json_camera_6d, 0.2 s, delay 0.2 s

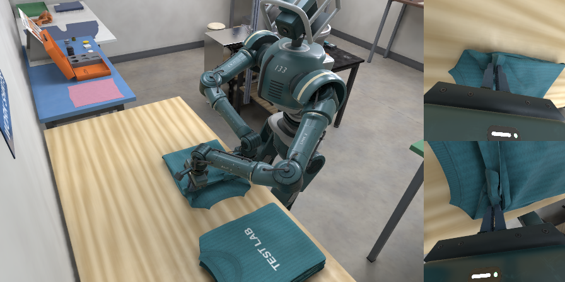R 119 135 1309, -12 64 76, -42 -73 54, 4. L -82 181 1230, -23 65 72, -41 -74 53, 7. Base. Camera 1751, 2 -79 -61
{"right": {"position": [0.119, 0.135, 1.309], "rotation": [-0.899, 0.256, -0.355, -0.421, -0.727, 0.542], "gripper": 0.004}, "left": {"position": [-0.082, 0.181, 1.230], "rotation": [-0.880, 0.176, -0.442, -0.414, -0.740, 0.530], "gripper": 0.007}, "base": [0.000, 0.000, 0.000]}

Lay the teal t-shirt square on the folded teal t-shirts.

{"right": {"position": [0.123, 0.138, 1.308], "rotation": [-0.899, 0.258, -0.354, -0.425, -0.709, 0.563], "gripper": 0.000}, "left": {"position": [-0.081, 0.184, 1.228], "rotation": [-0.878, 0.182, -0.444, -0.425, -0.725, 0.542], "gripper": 0.004}, "base": [0.000, 0.000, 0.000]}
